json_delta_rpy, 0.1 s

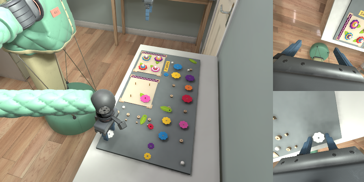R 635 -606 24, 0 0 -100, -20 -98 0, 45. L 668 176 208, 0 0 -100, 0 -100 0, 110. Camera 839 -1006 739, -14 68 -72, 98 21 0

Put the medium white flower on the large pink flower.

{"right": {"grip": 0.32}}
